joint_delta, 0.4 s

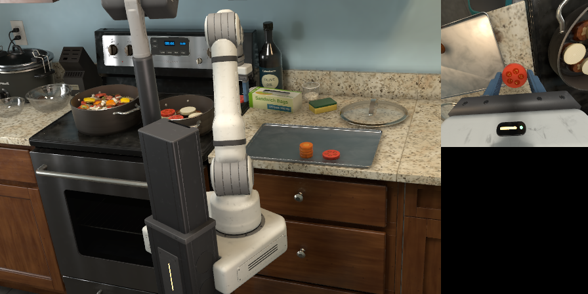R joints -40 16 97 0 68 27, 439 321 158, 0 -1 -100, -24 97 -1, 54. Torso joints 461. Base. Camera -996 -1084 923, 62 66 -43, 69 -71 -10

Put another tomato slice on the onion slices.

R412590372504536586499 B500500500
